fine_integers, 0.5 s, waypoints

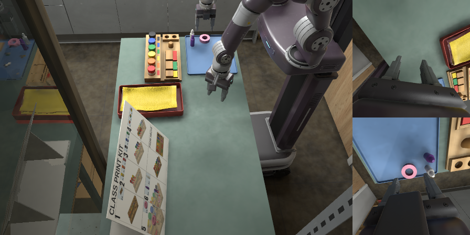R 342 -297 93, 0 1 -100, 100 -7 0, 66. L 378 221 171, -1 0 -100, 78 -63 -1, 50. Base. Camera 620 1000 1120, -6 -58 -81, -99 10 0
34229,-29719,9327,-22998,-21373,-104,6597,37825,22150,17064,-28332,-13459,118,5047,0,0,0

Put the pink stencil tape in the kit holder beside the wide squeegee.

33429,-30285,2366,-22997,-21376,-43,6597,37865,22160,17047,-28334,-13459,106,5047,-8,-2,0
